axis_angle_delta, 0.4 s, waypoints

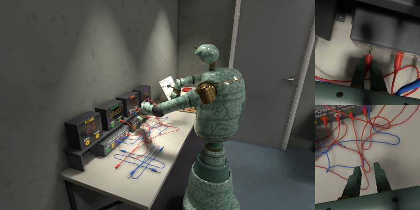R 411 -167 212, 41 0 -91, 1 -100 0, 26. L 623 53 49, 39 0 -92, 0 -100 0, 11. Base. Camera -93 1262 753, 38 -86 -34, -92 -40 -2

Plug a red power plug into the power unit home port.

right position: 0.0 0.0 0.0; rotation: -0.37 0.92 -0.08 0.1
left position: 1.1 0.0 0.1; gripper: 0.0
base: 0.0 0.0 0.0
